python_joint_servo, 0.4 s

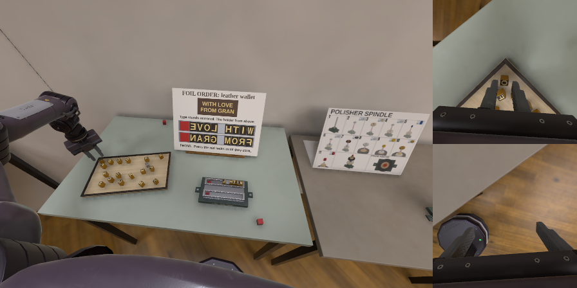R joints 6 16 69 98 1 -115 -48, 223 -639 86, 0 0 -100, -39 -92 0, 110. L joints 93 63 -125 45 -66 23 -46, 456 638 64, 0 0 -100, 84 -54 0, 24. Torso joints 794. Base. Head 11 49. Camera 131 16 653, 64 13 -75, 20 -98 0
right.servo_j([0.101, 0.274, 1.208, 1.710, 0.021, -2.001, -0.844])
right.gripper.move(0.110)
left.servo_j([1.617, 1.100, -2.185, 0.784, -1.157, 0.407, -0.802])
left.gripper.move(0.024)
torso.move(0.794)
base.move(0.000, 0.000, 0.000)
head.move(0.199, 0.850)

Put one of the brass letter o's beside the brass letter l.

left.servo_j([1.534, 1.077, -2.170, 0.751, -1.090, 0.430, -0.779])
head.move(0.196, 0.850)
